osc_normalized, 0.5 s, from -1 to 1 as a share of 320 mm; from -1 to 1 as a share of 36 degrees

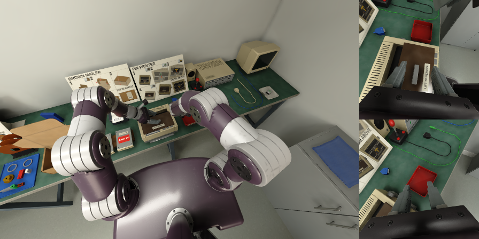R 473 -165 1057, 46 -40 -79, -66 -75 0, 40. L 479 46 1022, 11 -68 -73, -99 -17 1, 60. Base. Camera 10 -14 1729, 51 -11 -85, -21 -98 0

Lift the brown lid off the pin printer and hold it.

[0.000, 0.000, 0.000, 0.000, 0.000, 0.000, 0.15, 0.013, -0.007, -0.099, 0.011, -0.015, 0.000, 0.15, 0.000, 0.000, 0.000]
